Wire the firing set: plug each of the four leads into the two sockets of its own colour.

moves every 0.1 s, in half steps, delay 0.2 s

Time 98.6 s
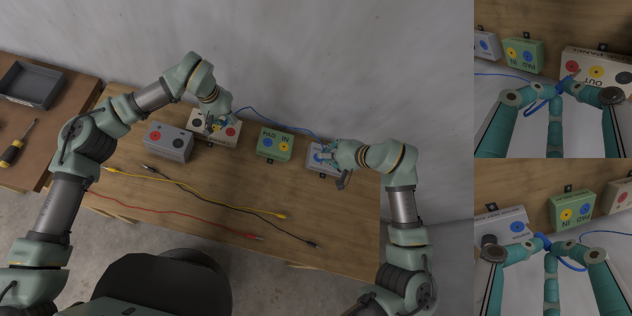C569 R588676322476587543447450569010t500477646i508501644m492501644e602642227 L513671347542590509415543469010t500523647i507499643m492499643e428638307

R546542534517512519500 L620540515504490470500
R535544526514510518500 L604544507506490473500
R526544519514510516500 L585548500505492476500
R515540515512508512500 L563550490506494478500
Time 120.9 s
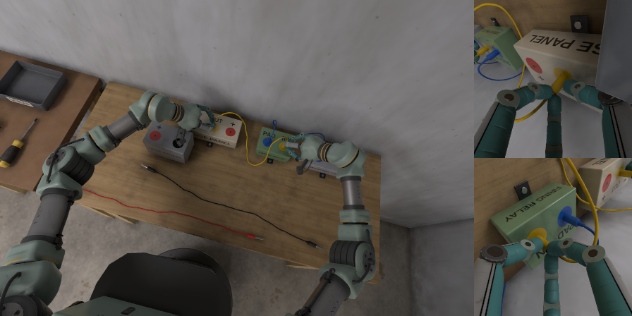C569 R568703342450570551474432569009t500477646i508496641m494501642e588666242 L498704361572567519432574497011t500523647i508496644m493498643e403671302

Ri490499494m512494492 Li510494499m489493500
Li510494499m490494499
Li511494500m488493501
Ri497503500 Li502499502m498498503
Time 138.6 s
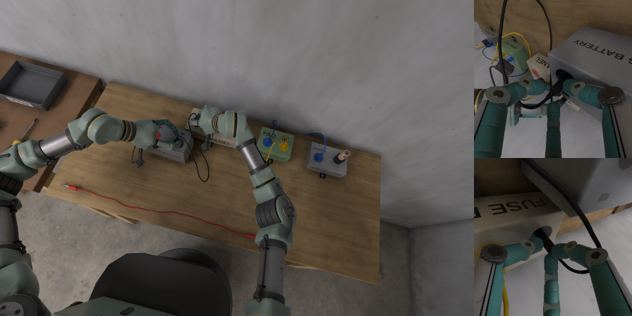C569 R485704365451572549442431544010t500477646i506503642m492502642e542672271 L467695339574565519438576481026t500523647i518491644m482491645e365665290

Lm501500500
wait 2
Ri512507501m488507501
Ri510506499m490506499
Ri510506499m490506499
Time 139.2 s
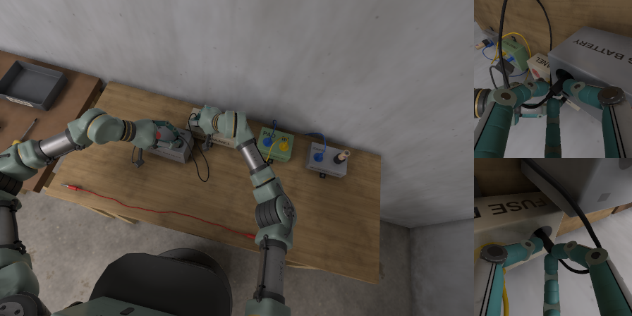C569 R485704365451572549442431544010t500477646i506503642m492502642e542672271 L467695339574565519438576481020t500523647i514492646m487492647e365665290

Ri507504501m494504501
Ri501501504m500501504
Ri497499503m504499503
Ri496498503m505499503
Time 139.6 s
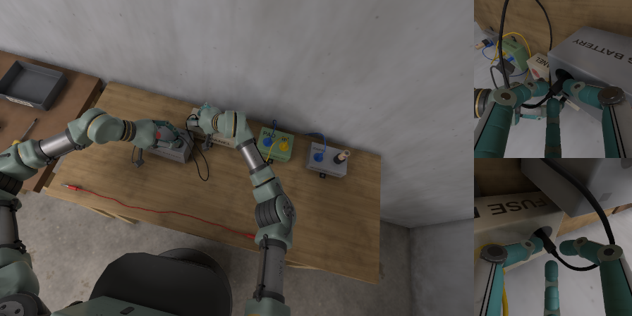C569 R485705365451572549442431544024t500477646i516509641m482508642e542672271 L467695339574565519438576481020t500523647i514492646m487492647e365665290

Ri497498502
hold
Rm501500501
hold
hold
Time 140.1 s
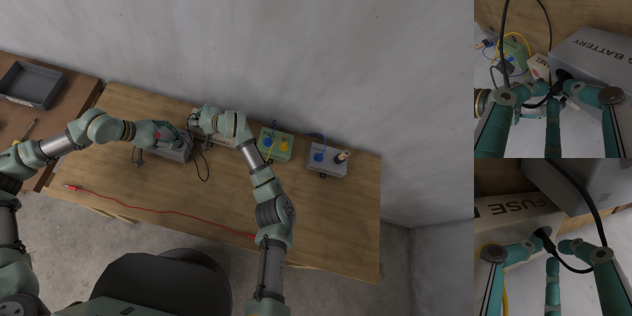C569 R485704365451572549442431544021t500477646i514508646m486508646e542672271 L467695339574565519438576481020t500523647i514492646m487492647e365665290

R509484485 L490486493
R517470475499500498500 L477474488501500502500
R528456459496498491500 L462462484500500509500
R530450445490496483500 L455458478497502519500e481446502
R537448420483492471500 L442456473497506532500
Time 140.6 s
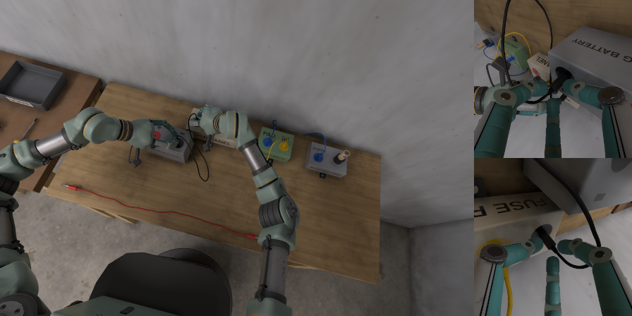C569 R487702363451572549442431544020t500477646i513508647m486508647e545672271 L465693338573565519437576481020t500523647i514492646m487492647e364664289

R543450398477490462500 L427456464495510544500
R548458376472486456500 L412460454496512554500
R549468363469486450500 L402468447494512560500
R547480355468486448500 L395482441495512563500
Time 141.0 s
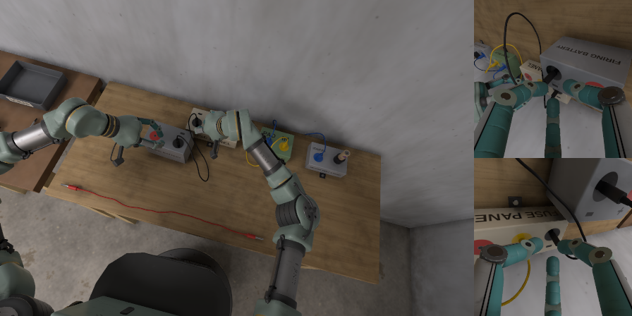C569 R493694348464584539429448547020t500477646i513508647m486508647e554663270 L454686333560579515423561483020t500523647i514492646m487492647e359653289

R544490352468486446500 L394494438493512564500
R541502351466486447500 L395508435494512566500
R539510351466486447500 L397518436494512566500
R538520352467486449500 L402530436494512566500
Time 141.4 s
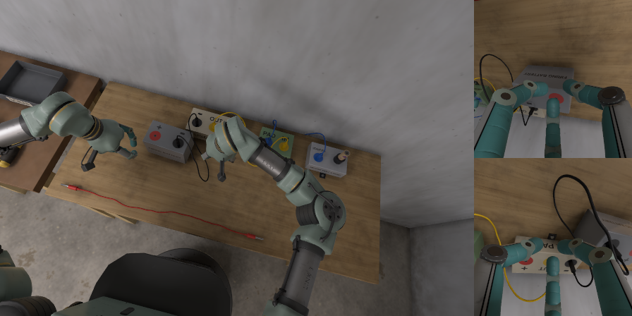C569 R502691323490597521414481547020t500477646i513508647m486508647e563647268 L434684323527596509405528487020t500523647i514492646m487492647e356640288

R536528353467486449500 L405540437493512564500
R534534358469486450500 L412552438493512564500
R530538369470486452500 L419560444494512562500
R526542386473488457500 L431564452495510557500
